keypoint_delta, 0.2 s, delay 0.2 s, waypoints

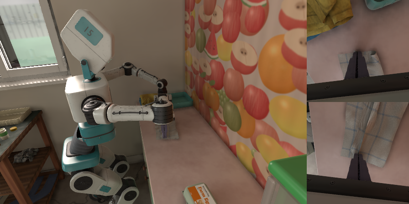R 19 681 934, 0 100 0, 100 0 9, 2. L 28 685 1203, 0 100 0, 100 0 -2, 3. Base. Camera 701, -3 43 90, 100 8 0

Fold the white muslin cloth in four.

R499507499492500499506500500 L499503502505500499493500499 B500500500
